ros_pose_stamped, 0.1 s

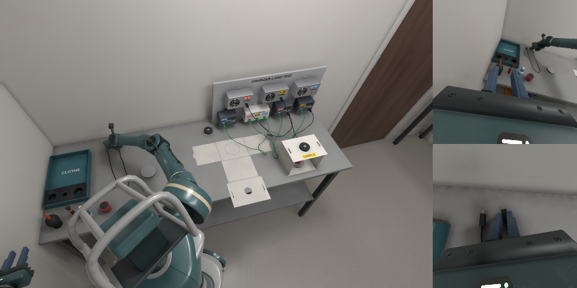R 688 -487 16, 55 -33 -76, -51 -86 0, 11. L 476 148 273, 64 -67 -38, -72 -70 1, 27. Base. Camera -167 87 1139, 23 -57 -79, -91 -41 3
right_pose: {position: {x: 0.6885, y: -0.4866, z: 0.0157}, orientation: {x: 0.905, y: -0.249, z: 0.332, w: 0.093}}
right_gripper: {position: 0.0107}
left_pose: {position: {x: 0.4762, y: 0.1482, z: 0.2732}, orientation: {x: 0.765, y: -0.320, z: 0.513, w: 0.220}}
left_gripper: {position: 0.0269}
base: {forward: 0.0000, left: 0.0000, turn_left: 0.000}

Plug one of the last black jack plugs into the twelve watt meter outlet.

right_pose: {position: {x: 0.6868, y: -0.4881, z: 0.0152}, orientation: {x: 0.906, y: -0.249, z: 0.329, w: 0.096}}
right_gripper: {position: 0.0001}
left_pose: {position: {x: 0.4765, y: 0.1479, z: 0.2732}, orientation: {x: 0.766, y: -0.320, z: 0.513, w: 0.220}}
base: {forward: -0.0001, left: -0.0001, turn_left: 0.000}
